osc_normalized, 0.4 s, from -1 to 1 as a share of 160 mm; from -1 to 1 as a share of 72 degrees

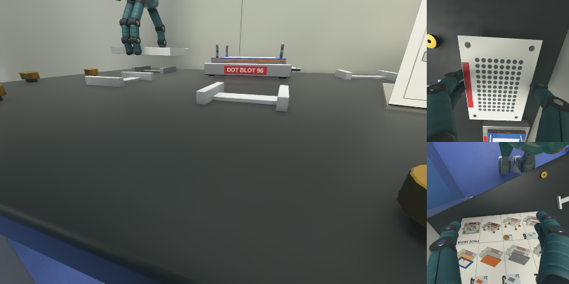R 330 -171 257, 0 0 -100, 0 100 0, 126, tips 0 -75 146, 12 74 147, -12 74 147. L 470 536 60, 0 0 -100, 93 37 0, 105, tips 0 61 147, 12 -61 148, -12 -61 148. Base. Head 40 25. Camera 156 59 51, 69 58 -42, 64 -77 0

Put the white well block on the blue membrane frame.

[0.000, 0.000, 0.000, 0.000, 0.000, 0.000, -1.00, 0.000, 0.000, 0.000, 0.000, 0.000, 0.000, 0.000, 0.000, 0.000, 0.174, -0.320, 0.252, -0.005, -0.005, 0.000, -0.43, 0.000, 0.000, 0.000, 0.000, 0.000, 0.000, 0.000, 0.000, 0.000, 0.000, 0.000, 0.000, 0.000, 0.000]
